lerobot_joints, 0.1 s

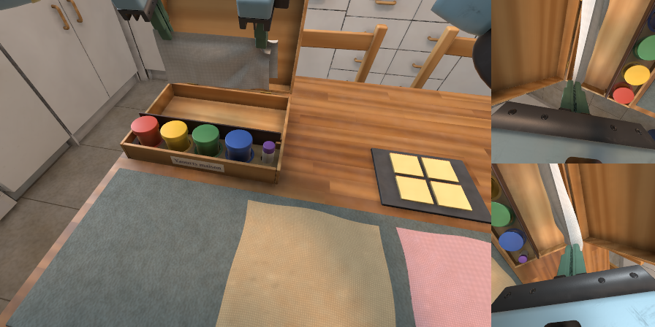R joints 144 3 -90 56 82 -90 -26, 691 -30 228, 41 -8 -91, 89 -19 42, 2. L joints 140 21 -83 59 85 -84 -63, 732 159 228, 41 -10 -91, -89 19 -42, 2. Torso joints 261. Base. Head 0 50. Camera 236 -1 407, 64 0 -77, 0 -100 0
{"right_j1.pos": 144.1, "right_j2.pos": 2.8, "right_j3.pos": -89.9, "right_j4.pos": 55.5, "right_j5.pos": 82.1, "right_j6.pos": -90.2, "right_j7.pos": -26.2, "right_grip.pos": 2, "left_j1.pos": 139.7, "left_j2.pos": 21.2, "left_j3.pos": -83.5, "left_j4.pos": 59.3, "left_j5.pos": 84.6, "left_j6.pos": -83.8, "left_j7.pos": -63.5, "left_grip.pos": 2, "t1.pos": 261.3, "forward.pos": 0.0, "left.pos": 0.0, "turn_left.pos": 0.0, "pan.pos": 0.1, "tilt.pos": 49.9}

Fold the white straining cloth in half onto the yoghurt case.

{"right_j1.pos": 144.2, "right_j2.pos": 2.7, "right_j3.pos": -90.1, "right_j4.pos": 55.6, "right_j5.pos": 81.9, "right_j6.pos": -90.4, "right_j7.pos": -25.7, "right_grip.pos": 0, "left_j1.pos": 139.7, "left_j2.pos": 21.5, "left_j3.pos": -83.5, "left_j4.pos": 59.6, "left_j5.pos": 84.5, "left_j6.pos": -83.8, "left_j7.pos": -63.4, "left_grip.pos": 3, "t1.pos": 261.3, "forward.pos": 3.3, "left.pos": -3.8, "turn_left.pos": 0.1, "pan.pos": 0.1, "tilt.pos": 49.9}
